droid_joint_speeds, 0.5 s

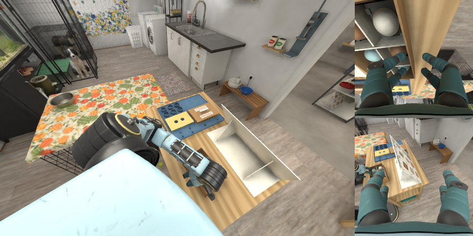R joints 12 41 23 113 -87 90 -128, 477 -287 391, 47 73 -49, 84 -54 -2, 112, tips 19 -66 131, 19 66 131, -19 66 131, -19 -66 131. L joints 28 36 -76 126 30 -114 67, 266 145 91, 4 32 -95, -98 21 3, 32, tips 18 24 131, 19 -24 131, -19 -24 131, -19 24 131. Torso joints 850. Base. Head 52 49. Camera 101 60 707, 41 52 -75, 78 -62 0

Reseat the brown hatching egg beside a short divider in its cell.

[0.00, 0.00, 0.00, 0.00, 0.00, 0.00, 0.00, 0.00, 0.000, 0.000, 0.000, 0.000, 0.000, 0.000, 0.000, 0.000, 0.000, 0.000, 0.000, 0.000, -0.02, 0.00, -0.03, -0.07, -0.04, 0.08, -0.02, 0.72, 0.000, 0.000, 0.000, 0.000, 0.000, 0.000, 0.000, 0.000, 0.000, 0.000, 0.000, 0.000, 0.000, 0.000, 0.000, 0.000, 0.00, 0.00]
